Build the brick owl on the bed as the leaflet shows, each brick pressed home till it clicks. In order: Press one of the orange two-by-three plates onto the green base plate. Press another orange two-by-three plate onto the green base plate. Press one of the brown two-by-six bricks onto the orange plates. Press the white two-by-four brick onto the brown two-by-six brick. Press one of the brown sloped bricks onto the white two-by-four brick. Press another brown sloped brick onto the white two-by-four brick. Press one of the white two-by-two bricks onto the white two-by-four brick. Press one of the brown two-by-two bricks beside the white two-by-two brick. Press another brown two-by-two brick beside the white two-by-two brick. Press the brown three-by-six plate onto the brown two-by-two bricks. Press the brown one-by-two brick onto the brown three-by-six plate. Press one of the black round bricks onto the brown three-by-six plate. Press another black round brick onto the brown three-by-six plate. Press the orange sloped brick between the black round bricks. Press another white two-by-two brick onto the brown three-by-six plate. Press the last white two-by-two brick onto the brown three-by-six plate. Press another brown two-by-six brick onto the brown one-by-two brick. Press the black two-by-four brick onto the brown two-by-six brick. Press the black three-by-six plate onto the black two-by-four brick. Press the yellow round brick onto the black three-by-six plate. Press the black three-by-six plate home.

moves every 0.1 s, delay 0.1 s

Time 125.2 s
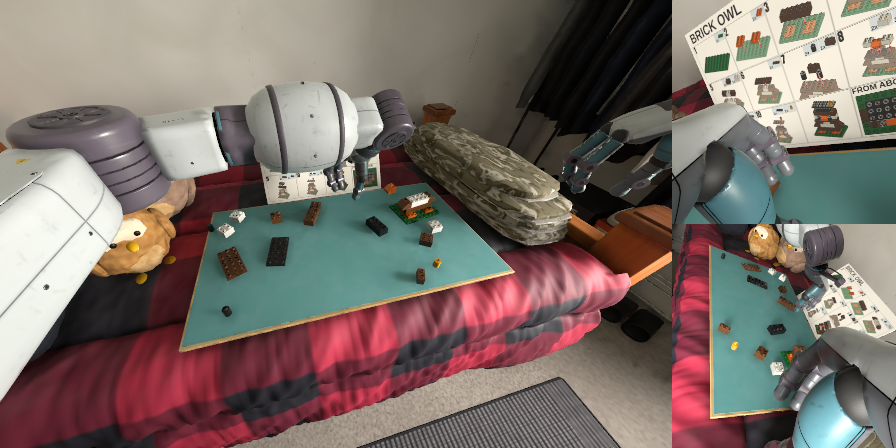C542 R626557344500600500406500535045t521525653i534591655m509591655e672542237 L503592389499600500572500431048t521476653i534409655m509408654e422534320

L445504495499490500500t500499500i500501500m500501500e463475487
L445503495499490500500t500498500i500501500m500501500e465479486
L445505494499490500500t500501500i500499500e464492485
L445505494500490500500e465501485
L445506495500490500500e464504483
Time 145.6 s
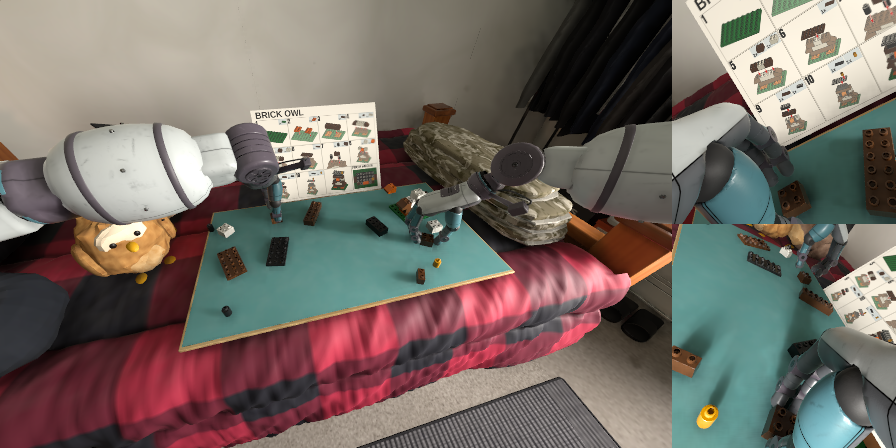C542 R559607357500600500406500534030t521529653i534580655m509579655e660524273 L455601378500600500536500407045t521475653i534409654m509409654e366542289

Rt502524494i499488497m500493496
hold
Rm499491497
hold
hold
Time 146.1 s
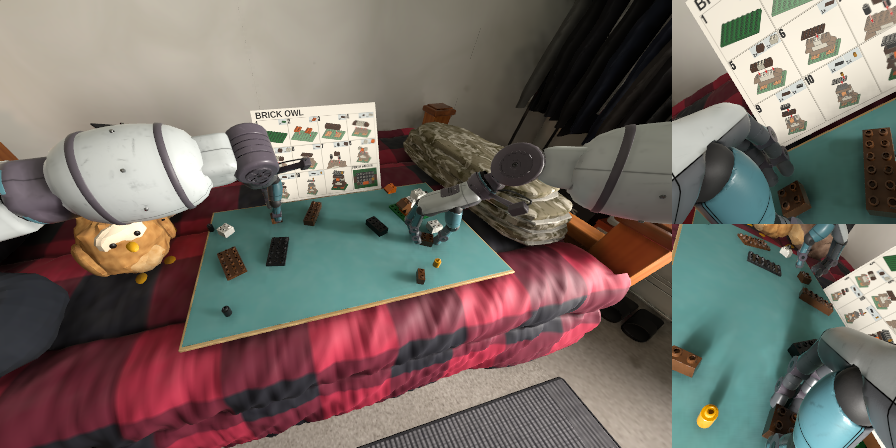C542 R559607357500600500406500534026t521532653i534578655m509580654e660524273 L455601378500600500536500407045t521475653i534409654m509409654e366542289

R500494500
R500487501500501500500
R501477506500503500500
R503470511500507500500e501497497
R505467520500512500500
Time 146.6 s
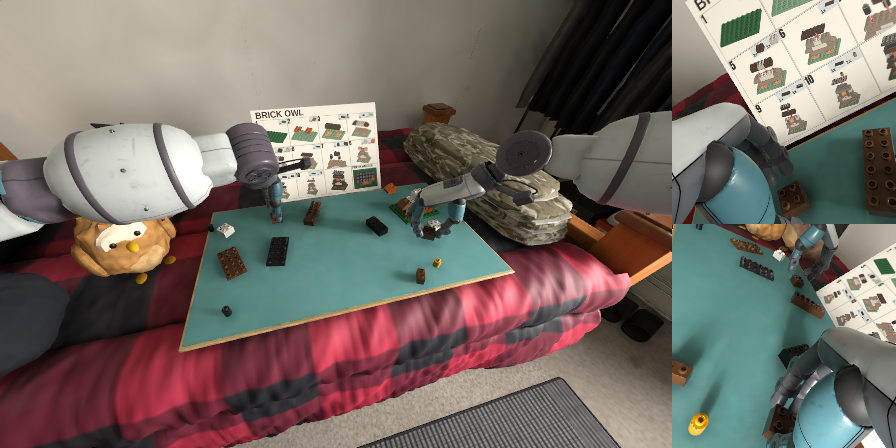C542 R559600359500600500407500537026t521532653i534578655m508580654e660523272 L455601378500600500536500407045t521475653i534409654m509409654e366542289

R507469526500516500500
R507473530500518500500
R506478530500518500500
R507483530501519500500
R508488529501519499500
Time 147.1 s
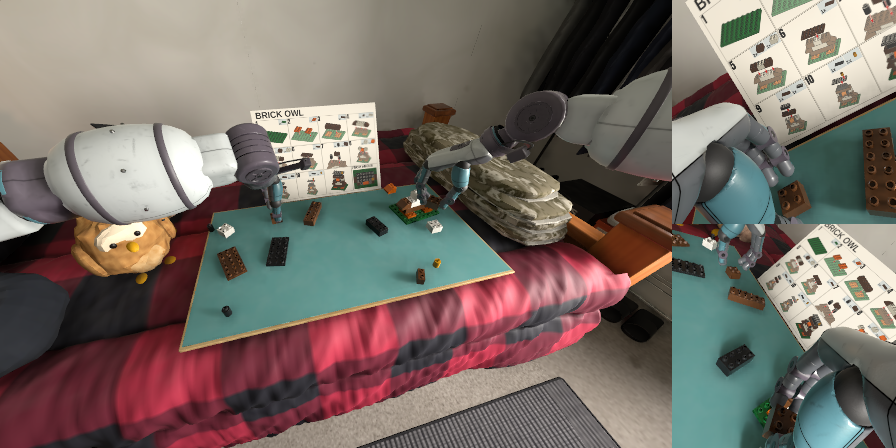C542 R563585373499600499423500564026t521532653i534578655m508580654e659517273 L455601378500600500536500407045t521475653i534409654m509409654e366542289

R508491530501519499500
R507494530500518500500i498488496
R507497530501518500500
R507501529501518499500e489493515
R506506525501516499500e490493513
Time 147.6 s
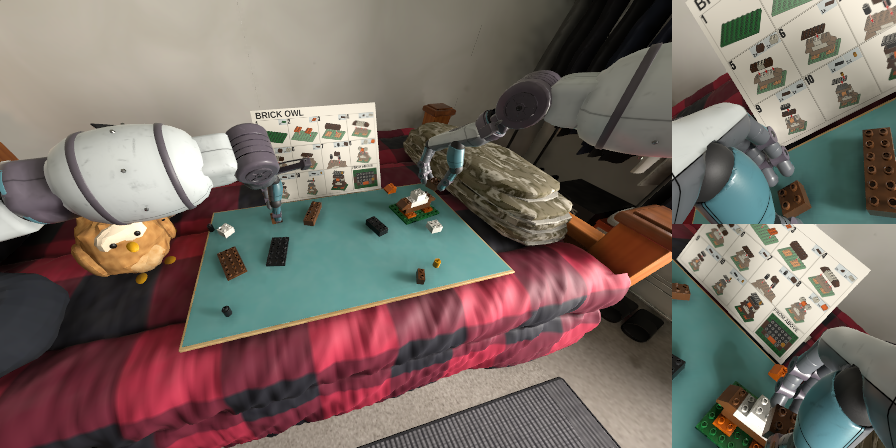C542 R567581389499600499449500586026t521532653i534578655m508579654e654511279 L455601378500600500536500407045t521475653i534409654m509409654e366542289

R505511520501513499500e491495512
R503513513501509500500
R502513506
R501509502
hold
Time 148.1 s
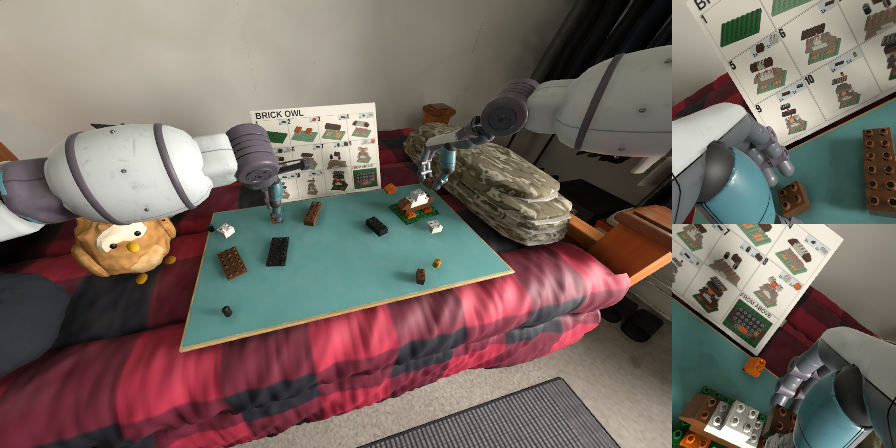C542 R569587397499600500465500594026t521532653i534578655m508579654e650509285 L455601378500600500536500407045t521475653i534409654m509409654e366542289

hold
R500500500500501499500
hold
R500500500500500500500
hold
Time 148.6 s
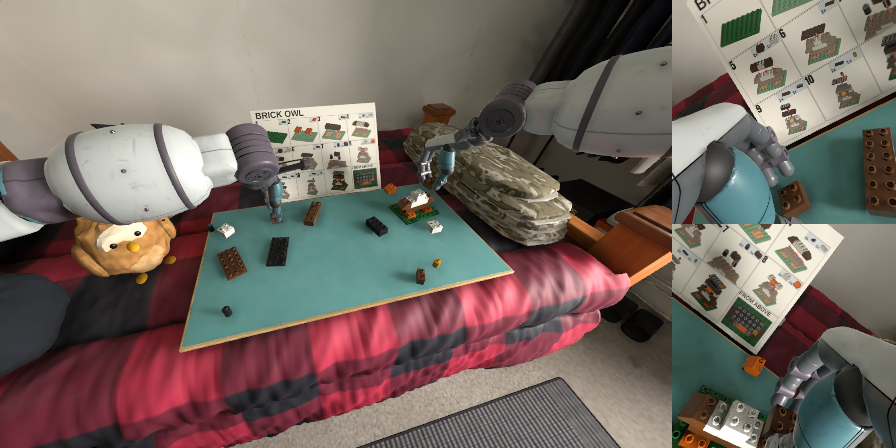C542 R569587397500600500465500594026t521532653i534578655m508579654e649509286 L455601378500600500536500407045t521475653i534409654m509409654e366542289

hold
R498501499500498501500
R497503497500496503500
R498507498
R500510499
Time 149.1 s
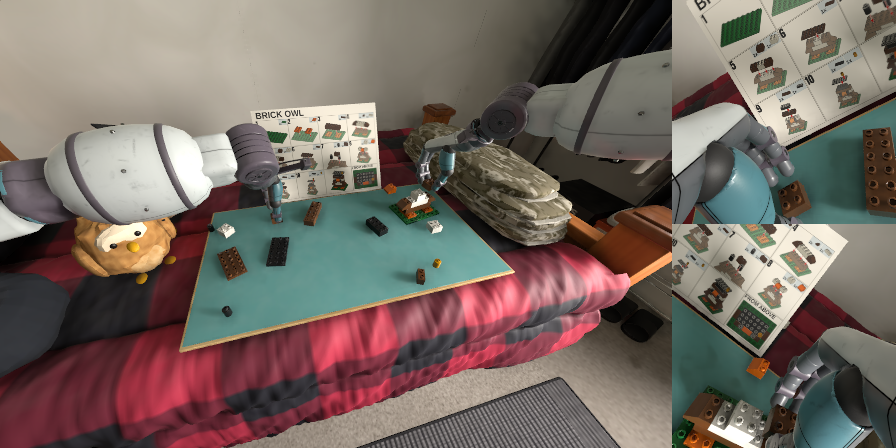C542 R568588397497600500462499592026t521532653i534578655m508579654e650510285 L455601378500600500536500407045t521475653i534409654m509409654e366542289

R499511500
R499510500t504521494m500492497
R498507499
R498504499
R499504499
